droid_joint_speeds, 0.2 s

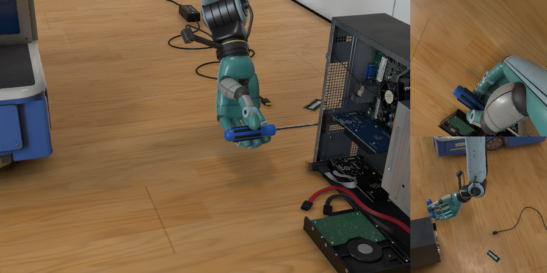R joints -91 98 29 26 -63 50 -42, 443 618 94, 98 5 -17, -17 -10 -98, 18, tips 18 38 148, 25 75 149, 4 73 149, -15 72 144, -33 70 130. Camera 1283 236 573, -83 29 -47, 32 95 3

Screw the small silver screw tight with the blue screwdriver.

[-0.08, 0.41, -0.34, -0.24, 0.06, 0.37, -0.02, 0.98, 0.000, 0.000, 0.000, 0.000, 0.000, 0.000, 0.000, 0.000, 0.000, 0.000, 0.000, 0.000, 0.000, 0.000, 0.000]
